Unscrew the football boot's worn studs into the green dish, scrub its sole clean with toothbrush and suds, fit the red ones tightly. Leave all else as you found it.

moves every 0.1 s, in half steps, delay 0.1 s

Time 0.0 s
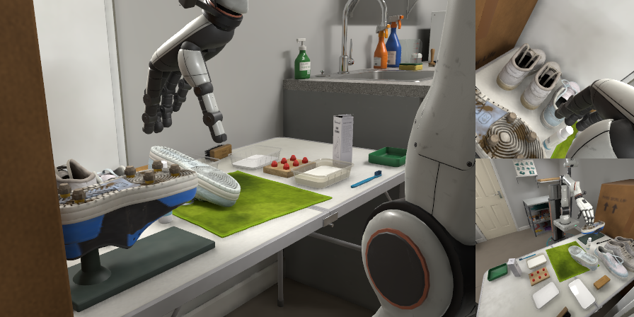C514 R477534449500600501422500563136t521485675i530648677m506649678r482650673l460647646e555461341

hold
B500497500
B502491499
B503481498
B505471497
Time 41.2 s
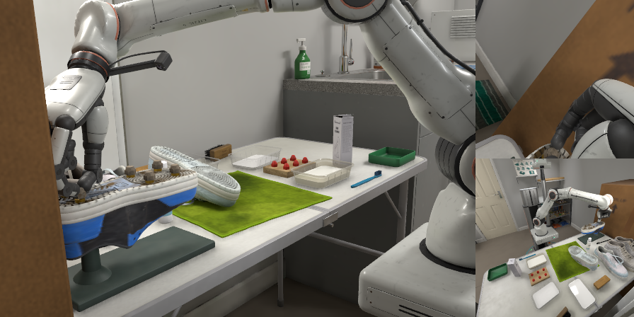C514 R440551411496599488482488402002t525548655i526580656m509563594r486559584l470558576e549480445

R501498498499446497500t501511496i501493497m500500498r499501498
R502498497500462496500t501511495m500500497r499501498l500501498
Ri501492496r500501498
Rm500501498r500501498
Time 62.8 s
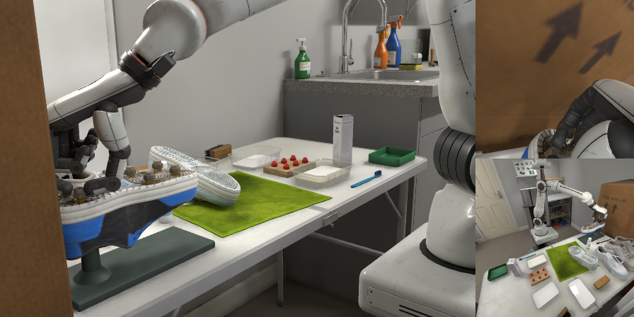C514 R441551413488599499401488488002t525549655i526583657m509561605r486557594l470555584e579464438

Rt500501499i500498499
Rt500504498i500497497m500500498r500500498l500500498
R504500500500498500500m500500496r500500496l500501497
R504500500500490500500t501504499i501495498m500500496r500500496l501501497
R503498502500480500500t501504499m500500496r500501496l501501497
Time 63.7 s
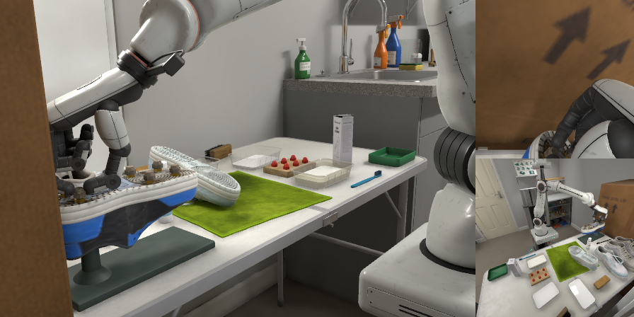C514 R441551413489599498405489470001t525550654i526582657m509562598r486558587l470557578e577464439

R500500500498454499500i502492496m500501498r500501497
R500498500498448499500t501506498m500500498l500500498
R501498498497440501500i502491495m500500497r499501498l501501498
R501498498497436501500t500508497i501490495r500501498
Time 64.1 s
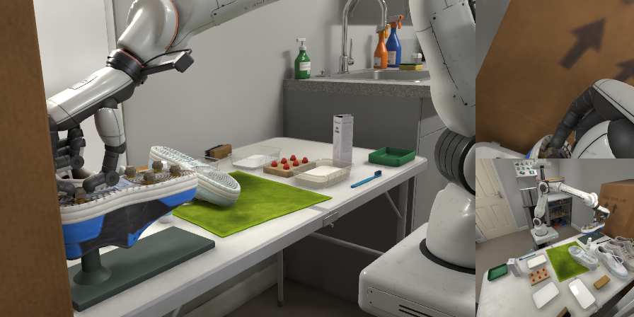C514 R441551412491599494421489440001t525549654i526581657m509563594r486559584l469558576e570467441

R501498498498430499500m500501497r500501498l500501498
R501498498498426499500t501509496i502489494r500501497
R501498498497428498500
R501498498497428498500
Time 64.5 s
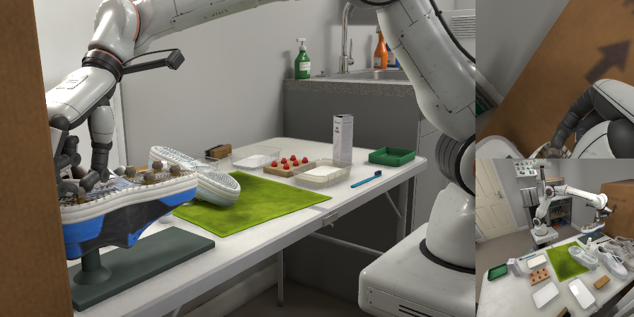C514 R441551412495599490468489406002t524549655i526581658m509564591r486560581l469559573e549479445

R501498498499434497500
R501498498499444497500m500500499r500501499l501500499
R501498498499460497500
R503498499499482497500
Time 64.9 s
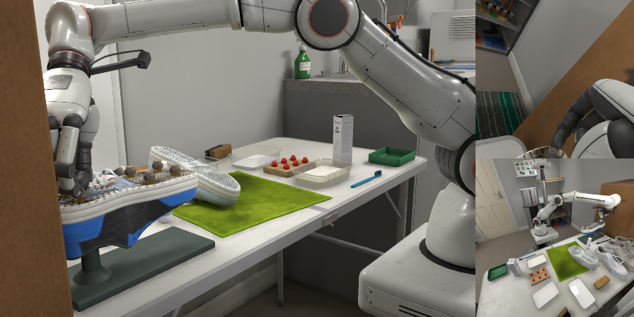C514 R441551411500599489509489401002t525549654i526581658m509564590r486560580l469559573e536492445

R503498499
hold
hold
Rt500505498i501495497
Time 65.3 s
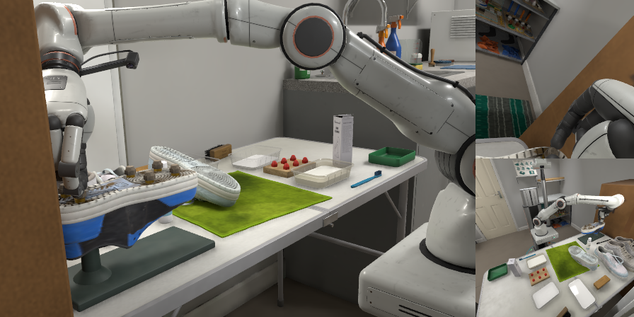C514 R441551411502599488517488402002t525549654i526581657m509564590r486561579l469559572e532497445

R502496501500502500500t501500500i500499500
R502492501500522500500t500499500i500501500
R503488502500542500500t500498500i500502500
R505488503499558502500t500497500i500503500
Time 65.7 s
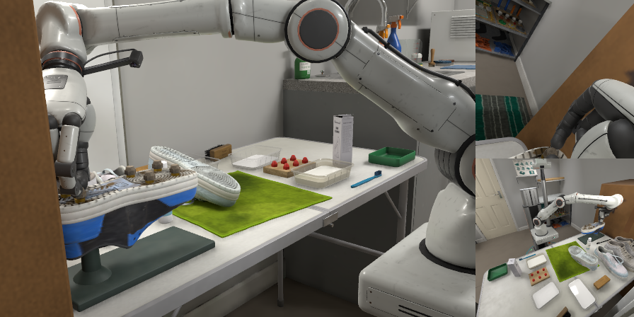C514 R441551411502599488506488401003t525548655i526581658m509564590r486561579l469559572e534494445

R503492502501566503500t500495500i499507500m500499505r500499502l501498503
R503494502501572503500t500498500i499505499m500499508r500497509l501497508
R505496503501576503500m500500508r500499507l500499506
R505496503502578504500m500500508r500499503l500499503
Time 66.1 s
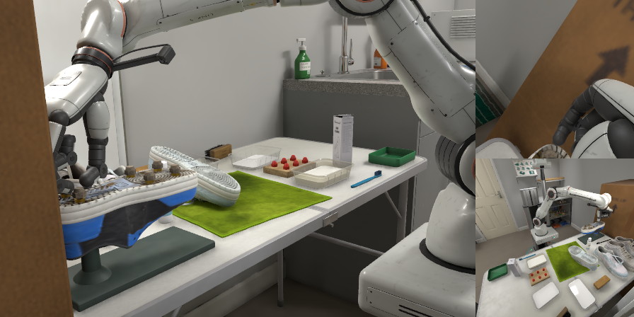C514 R440550412497599489457489410009t525545655i525588657m509563596r486558586l470556578e551477445

R506496501502574504500m500500503r500500503l500500502
R506496501502568504500m500500503
R506496501502560504500m500500503r499501504l501500502
R504496500502552504500m500499505r499500503l501500502
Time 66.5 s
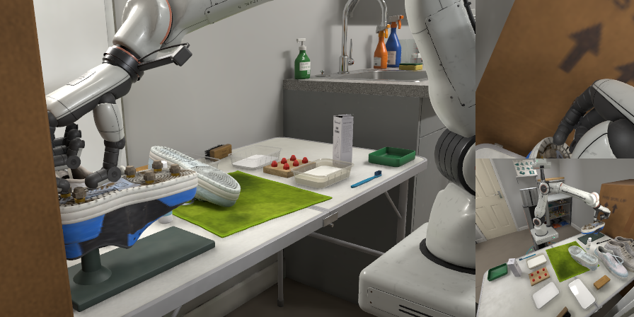C514 R441550413492599493417489445009t525545655i525588657m509562601r486559589l469556581e570467441

R504498500502544504500m500500503l501500502
R504498500503540502500r500499502l500500502
R503496499503536502500l500500502
R503496499503534502500r500499501l501499502
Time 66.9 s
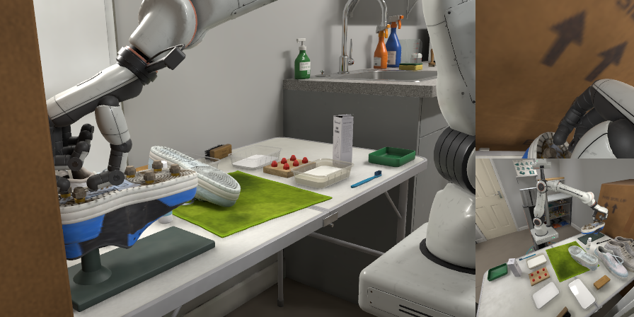C514 R441550413489599497403488477009t525545655i525588657m509562605r486558593l469556584e579464439

R503498499502532501500r500499501
R503498499502532501500
R503498499502536501500
R503500499502540501500
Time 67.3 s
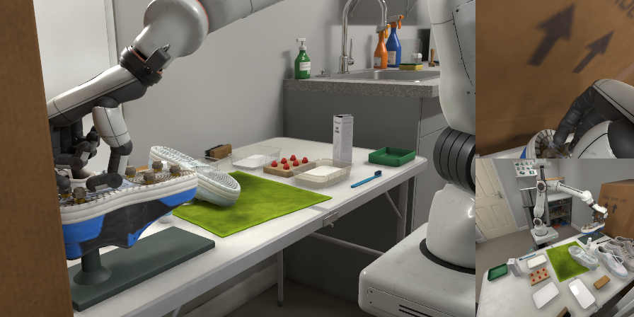C514 R441550413488599499401488499009t525545655i525588657m509562605r486557594l470555585e580464437

R504504500503546499500
R503506499504552500500
R503504499504558500500
R503502499503550502500
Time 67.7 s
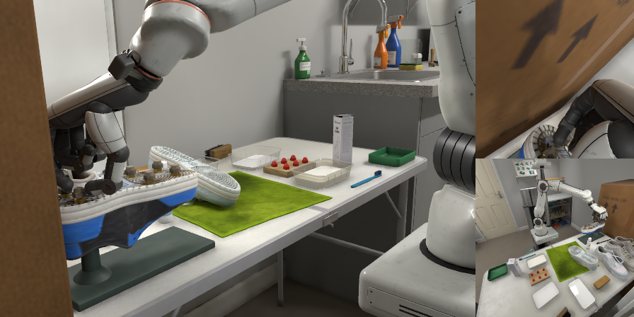C514 R442551413489599503407488534009t525545655i525588657m509562605r486557594l470555585e578464434

R500500500502526501500
hold
hold
hold
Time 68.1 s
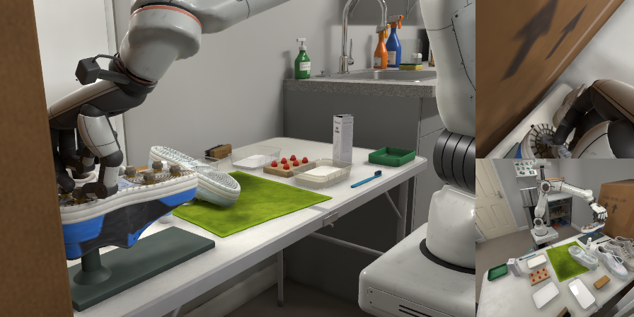C514 R442551413489599506414488550009t525545655i525588657m509562605r486557594l470555585e574466431

R503498499t500505500i501495500
hold
Ri501495500
Rt499498500i500495500
Rt500498500i500495500
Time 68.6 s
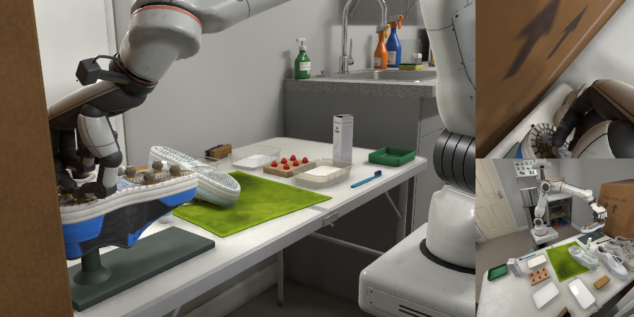C514 R442551413489599506414488550003t525549655i526583657m509562605r486557594l470555585e574466431

Rt500501499i500498499l500500499
Rt501504498i501497497m500500497r500501497l500501497
Rm500499495r500500496l501500496
R502498501500486500500t500504499i500496498m500500495r500500496l501501496
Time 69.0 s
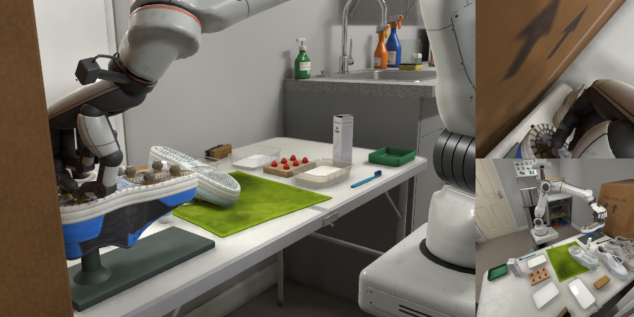C514 R442551413489599506414488549002t525548654i526582657m509562604r486557593l470555584e574466431

R502500501500458500500m500500495r500500496l501501496
R502500501500442500500t500504499m500500496r500500496l501501496
R502500501498444499500t500504499i501494498m500500496r500501496l500501497
R500500500497450501500t500504499m500500496r500501496l500501497
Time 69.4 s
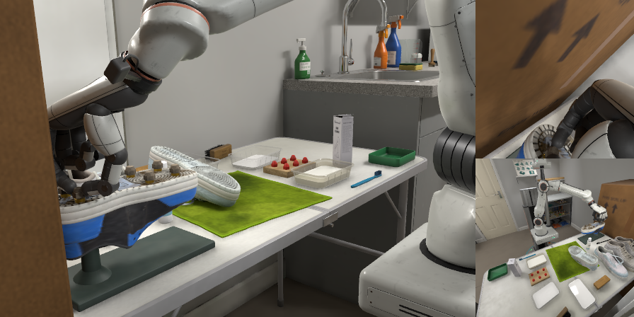C514 R441551413489599504403488520001t525550654i526582657m509562597r486557587l470557578e579464435

R500500500497460501500t500505498i501493497m500500496r500501497l500501497
R500500500497464501500i501493497m500501496r500501497l500501497
R500500500497466501500r500501497
R502500501499468502500m500501497r499502498l500501498
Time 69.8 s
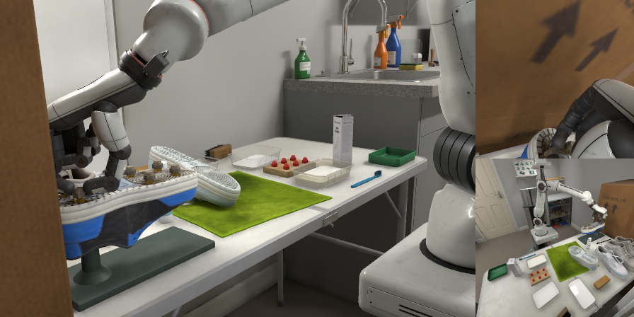C514 R441551413488599500401488493001t524550654i526582657m509562592r486558583l469558574e579464437

R502500501500468500500
R500500500498466499500t501506498m500501499r499502498
R500500500497464501500
R500500500497458501500
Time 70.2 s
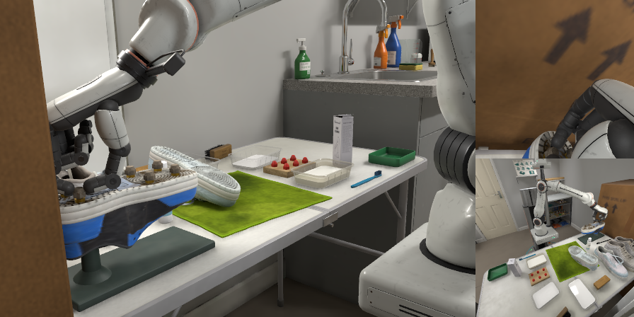C514 R441551413489599497406489469002t524549654i526581657m509564589r485560580l469559573e577464439

R500500500498454499500
R500500500498448499500
R499498497497438501500
R499498497497432501500
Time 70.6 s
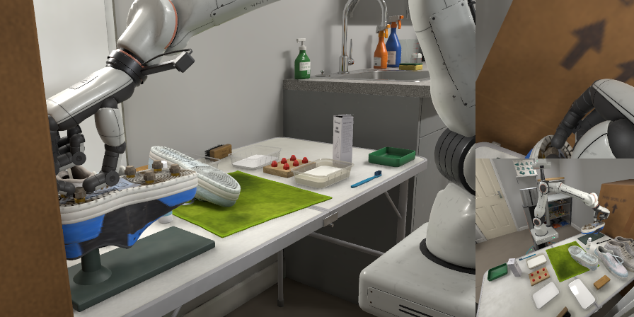C514 R441551412490599494422489439002t525549654i526581657m509564589r485561580l469559572e570467441

R501500498498428499500
R501500498499426497500
R501500498498426496500
R501500498498430496500
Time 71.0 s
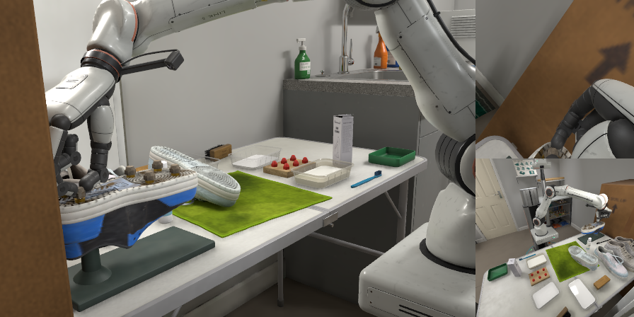C514 R440551412495599489471488405002t525549655i526581657m509564589r485561580l469559572e548480445

R501500498499436497500
R501500498500444496500
R503500499500464496500
hold
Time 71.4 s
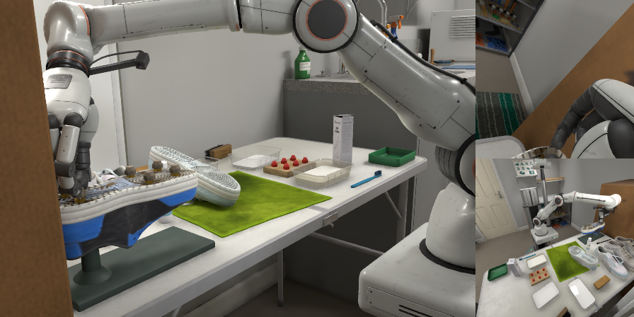C514 R440551411500599488515488402002t525549655i526581657m509564589r485561580l469559572e533496445

R504500500
hold
Rt500506497m500500499
R504498500
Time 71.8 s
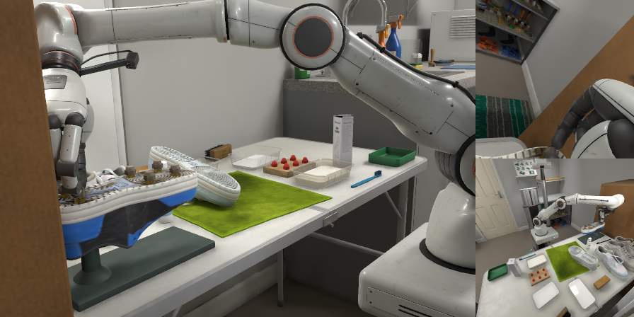C514 R440551411501599488517488402002t525549655i526581657m509564589r485561580l469559572e532497445

R504496500
R504490500
R504484500
R509466505
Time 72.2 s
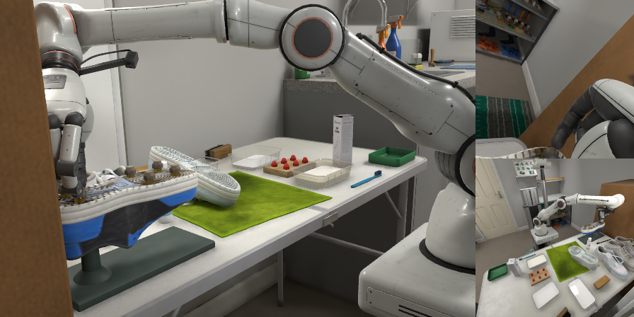C514 R440551411502599488517488402002t524549654i526581657m509564589r485561580l469559572e532498445

R512446512500504500500t501505498i501495498
R525452525502512501500t501503499i501497499m500500501
R538478537503516499500m500499503r500500501l501500501
R546494544500518500500t500504498i500496498r500499502l501499502
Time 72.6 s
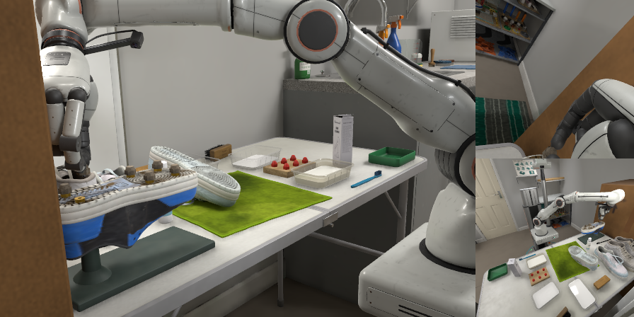C514 R444542415501599489511489401002t524549654i526581657m509564589r485561580l469559572e539489447

R552498553500524500500t500505498i500495498r500500501l501500501
R561498561502528501500m500500499r500501499
R570496570503530499500t501507497i501494497m500501498l500501499
R577498577503534499500i501493496
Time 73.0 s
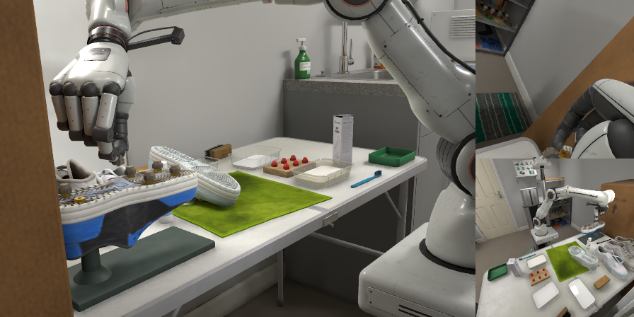C514 R454542425499599489495489401001t524549654i526581657m509563591r485561581l469559574e553477450

R584498586503538499500r500500499
R589498589501538498500
R591498593502540497500
R591500593504540498500
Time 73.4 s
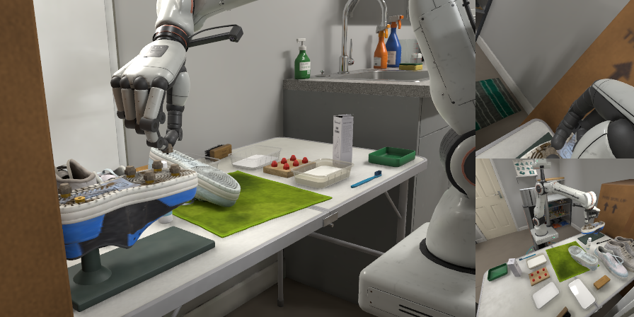C514 R471542443496599490468489406002t524549655i526581657m509564589r486561580l469559573e576465451

R589498589504538498500
R589498589502538497500
R588500593503540495500
R587500592505540496500
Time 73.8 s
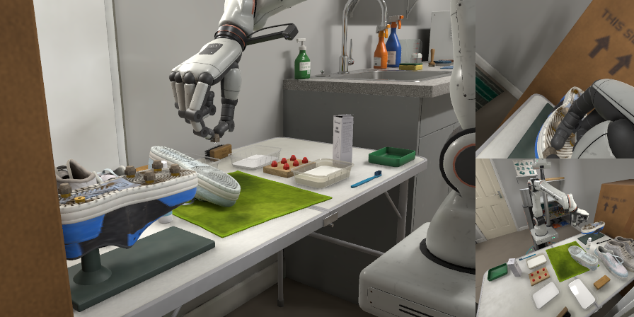C514 R491542463493599492440490420002t524549655i526581657m509564589r486561580l469559573e597461446

R588500591505540496500
R588498591503538495500
R588498593503538495500
R588500593503540495500
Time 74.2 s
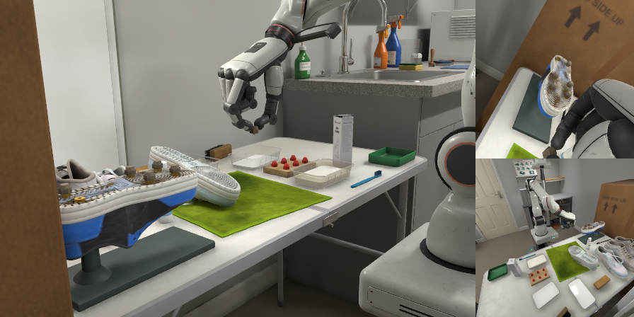C514 R510542483492600495419491442002t524549655i526581657m509564589r486561580l469559573e608460437

R585500591503540495500
R586500594503540495500
R587500592501538494500
R587498592501538494500
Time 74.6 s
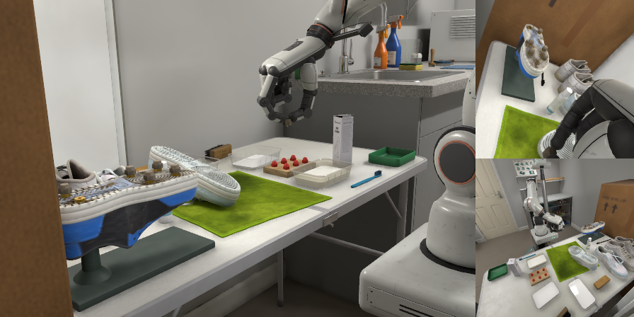C514 R531542506492600498404492473002t524549655i526581657m509564589r486561580l469559573e609461429

R587498595503540495500
R586500594504540493500
R587500595501540494500
R587500595501540494500
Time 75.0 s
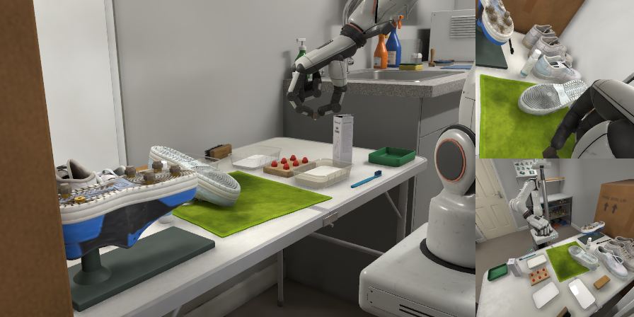C514 R548542523493600500400493500002t524549655i526581657m509564589r486561580l469559573e606461430

R587500595501540494500
R584500593501540494500
R584500593501540494500
R586500594503540495500
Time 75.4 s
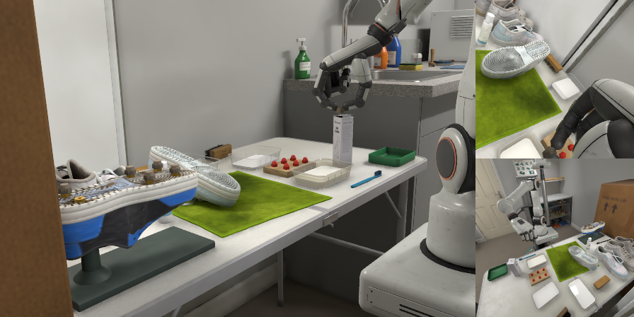C514 R570543546496600500406496534002t524549655i526581657m509564589r486561580l469559573e604460439

R587500595502540497500
R586500594502540497500
R586500597500540496500
R584500596500540496500
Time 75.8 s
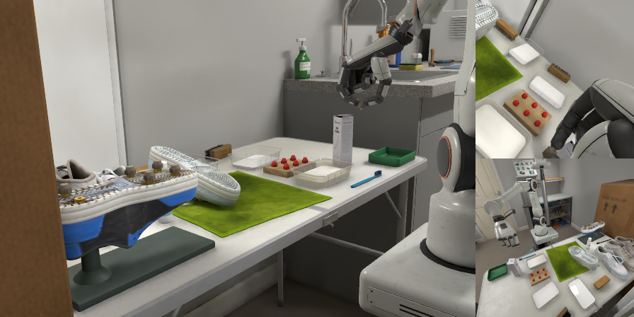C514 R587543563497600500418497558002t524549655i526581657m509564589r486561580l469559573e605460448

R586500594503540495500
R587500595503540495500
R584502593502540497500
R572518581502536497500
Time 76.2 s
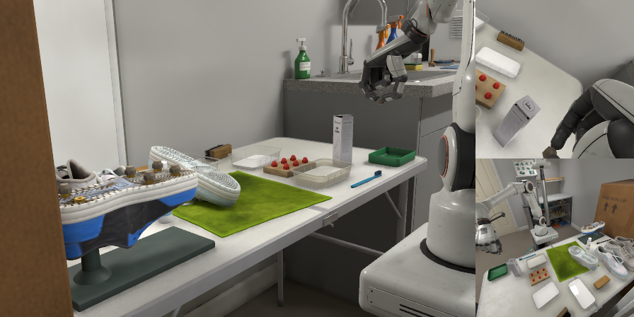C514 R606543583499600500439499579002t524549655i526581657m509564589r486561580l469559573e608462461

R558538563502528497500
R533552541502516497500
R514556520502506497500
R503558507504502498500
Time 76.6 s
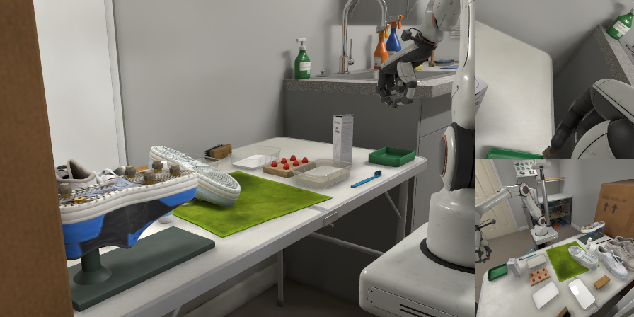C514 R619550597499600499457501590002t524549655i526581657m509564589r486561580l469559573e612466472

R499556502
R498550499
R497542501501500498500t501506498i501496498m500500499r500501499l501500499
R498524499t501504499i500497499m499500500l501500500
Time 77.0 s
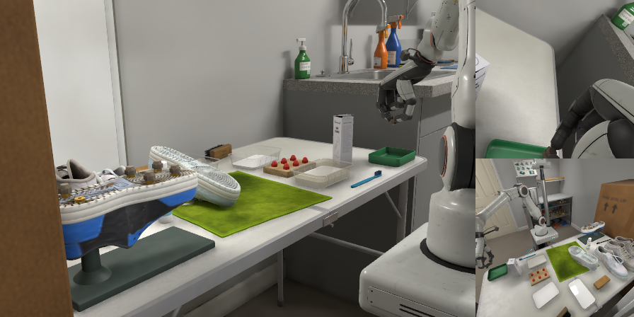C514 R620562598500600500458500591002t524549655i526581657m509564589r486561580l469559573e613467475

R498508499m500499502r500499501l501499502
Rm500499503r500499502
R498498499i501497498m500499503r500499502l501499502
hold
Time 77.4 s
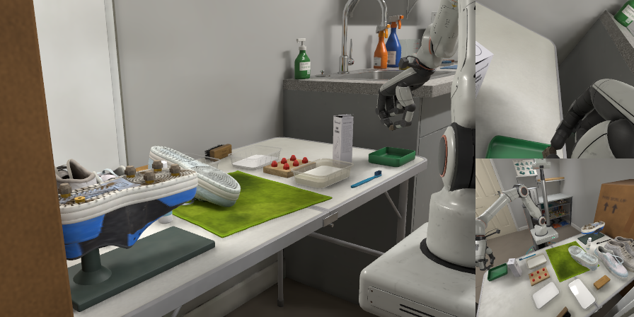C514 R619565598500600500458500591001t524550655i526581658m509563591r486560582l469558574e613467475

hold
R498498496
hold
R497498498
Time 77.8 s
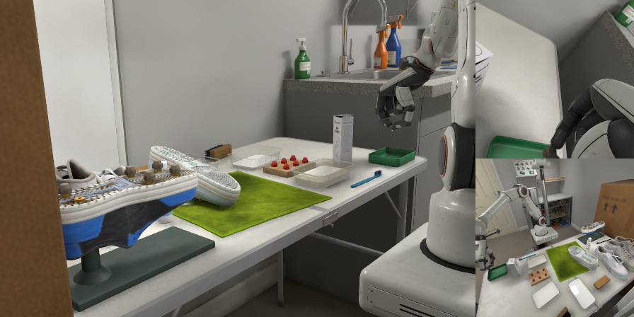C514 R619565598500600500458500591001t524550655i526581657m509563593r486560582l469558575e613467475

hold
hold
Rt501503498m500500501r500500501l501500501
R505508508
